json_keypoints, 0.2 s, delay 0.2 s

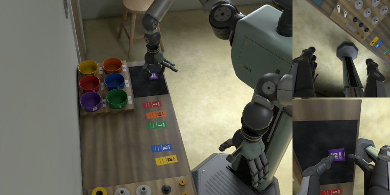R 156 -540 847, -6 4 -100, -88 48 7, 34, tips 0 -27 145, 23 99 132, 0 25 147, -23 103 129. L 448 185 1183, 0 0 -100, 0 -100 0, 126, tips 0 76 145, 23 -74 147, 0 -74 147, -23 -74 147. Base. Camera 1073 473 2172, -43 -51 -74, -76 65 0
{"right": {"points": [163.5, -544.5, 966.8, 179.6, -552.5, 845.1, 132.4, -526.8, 849.1], "thumb": [0.0, -26.6, 145.1], "index": [23.0, 99.2, 132.2], "middle": [0.0, 24.9, 146.5], "ring": [-23.0, 102.5, 129.0]}, "left": {"points": [448.4, 185.2, 1303.0, 448.1, 112.1, 1183.0, 447.9, 258.2, 1183.0], "thumb": [0.0, 75.7, 144.9], "index": [23.0, -74.0, 146.6], "middle": [0.0, -74.0, 146.6], "ring": [-23.0, -74.0, 146.6]}, "base": [0.0, 0.0, 0.000]}

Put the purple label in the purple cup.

{"right": {"points": [160.9, -543.8, 960.4, 176.8, -551.9, 838.7, 129.9, -525.8, 842.7], "thumb": [0.0, -27.1, 145.0], "index": [23.0, 102.1, 129.4], "middle": [0.0, 25.3, 146.6], "ring": [-23.0, 103.1, 128.3]}, "left": {"points": [448.5, 185.3, 1303.0, 448.2, 112.1, 1183.1, 447.9, 258.2, 1182.9]}, "base": [0.1, 0.1, 0.000]}
